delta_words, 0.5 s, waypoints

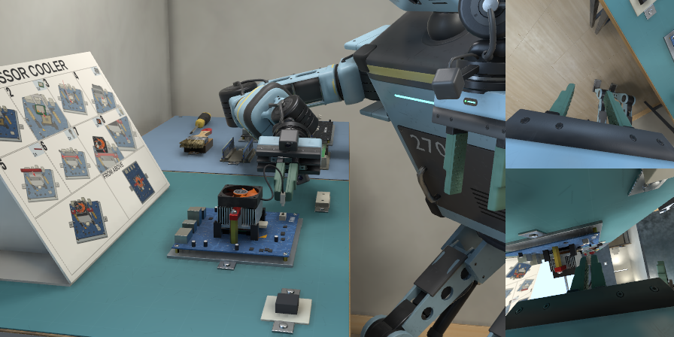R 52 289 867, -14 40 -90, 99 0 -15, 7. L 260 204 619, 0 100 0, -46 0 89, 54. Base. Camera 348, 0 28 96, 100 -1 0

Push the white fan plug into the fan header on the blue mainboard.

R left 3 down 3 tipnear 3 cw 1 close 6 L right 0 B500500500
